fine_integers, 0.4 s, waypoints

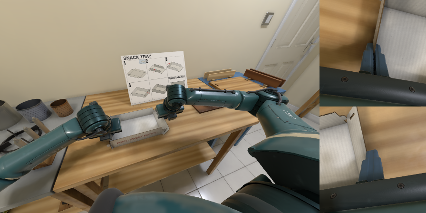R 460 -212 45, 47 -6 -88, -7 -100 3, 0. L 469 52 33, 49 0 -87, -6 -100 -3, 2. Base. Camera 108 -33 420, 72 -30 -62, -39 -92 0
46029,-21221,4529,30034,-995,7475,0,46941,5246,3290,-30263,997,-7846,151,0,0,0

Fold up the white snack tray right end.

46250,-18946,5296,30109,-925,7494,19,46869,5136,2994,-30178,1034,-7672,39,-2,7,1
